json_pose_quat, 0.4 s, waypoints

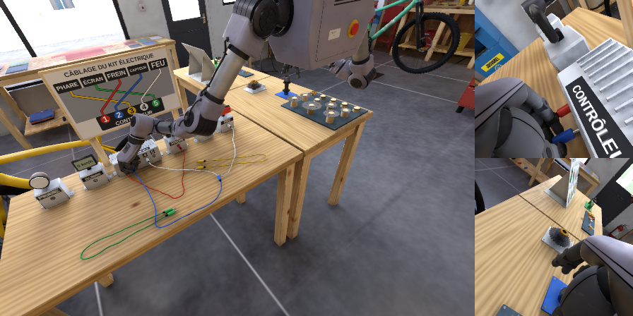R 400 -330 214, 0 2 -100, 100 0 0, 96, tips 15 -12 123, 26 105 124, 5 106 125, -16 106 122, -40 102 103. L 382 665 47, 0 -1 -100, 9 -100 1, 7, tips 16 -37 123, 22 -60 124, 5 -59 124, -12 -43 56, -28 -40 51. Base. Camera -512 667 672, 66 -41 -63, -58 -81 -7
{"right": {"position": [0.400, -0.330, 0.214], "rotation": [0.009, -0.708, -0.706, -0.007], "gripper": 0.096, "thumb": [0.015, -0.012, 0.123], "index": [0.026, 0.105, 0.124], "middle": [0.005, 0.106, 0.125], "ring": [-0.016, 0.106, 0.122], "little": [-0.040, 0.102, 0.103]}, "left": {"position": [0.382, 0.665, 0.047], "rotation": [0.003, 0.999, 0.043, 0.001], "gripper": 0.007, "thumb": [0.016, -0.037, 0.123], "index": [0.022, -0.060, 0.124], "middle": [0.005, -0.059, 0.124], "ring": [-0.012, -0.043, 0.056], "little": [-0.028, -0.040, 0.051]}, "base": [0.000, 0.000, 0.000]}

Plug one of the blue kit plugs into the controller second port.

{"left": {"position": [0.384, 0.665, 0.047], "rotation": [0.002, 0.999, 0.043, 0.002], "gripper": 0.000, "thumb": [0.016, -0.044, 0.121], "index": [0.022, -0.057, 0.123], "middle": [0.005, -0.057, 0.123], "ring": [-0.012, -0.042, 0.056], "little": [-0.027, -0.039, 0.053]}}
